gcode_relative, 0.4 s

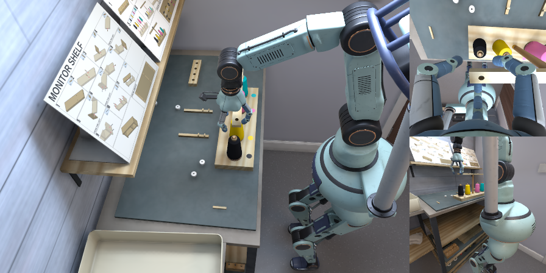R 396 -18 1122, 0 0 -100, -52 -85 0, 65, tips 0 -40 147, 34 20 147, -35 21 147. Base. Camera 366 767 2053, 10 -61 -79, -100 -7 -8

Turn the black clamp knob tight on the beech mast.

G91 G1 X5.8 Y0.4 Z0.1 A0.0 B0.0 C0.0 S62.4
M100 (middle) 1.9 -2.0 -0.4
